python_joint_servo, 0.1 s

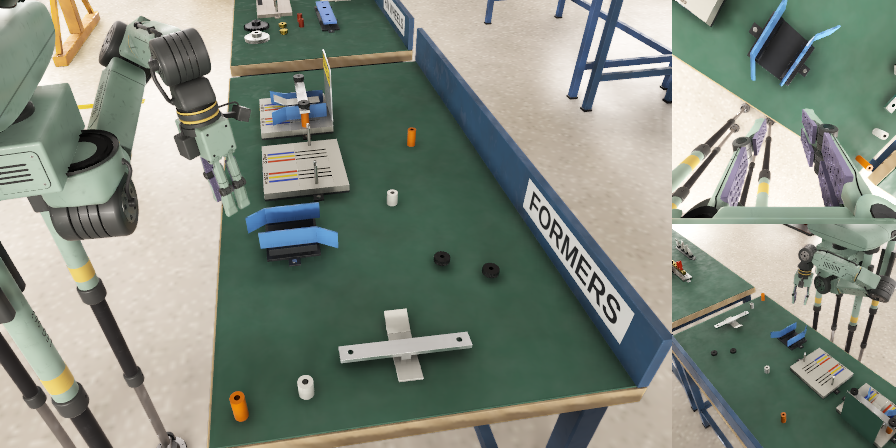R joints -84 107 42 143 -135 -97 77, 438 -6 169, 10 -5 -99, 52 -85 9, 45. Torso joints 618. Base. Camera 487 -764 687, 14 77 -63, 98 -21 -4
arm.servo_j([-1.459, 1.873, 0.728, 2.499, -2.357, -1.685, 1.342])
arm.gripper.move(0.045)
torso.move(0.618)
base.move(0.000, 0.000, 0.000)

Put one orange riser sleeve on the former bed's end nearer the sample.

arm.servo_j([-1.248, 1.899, 0.739, 2.546, -2.329, -1.588, 1.403])
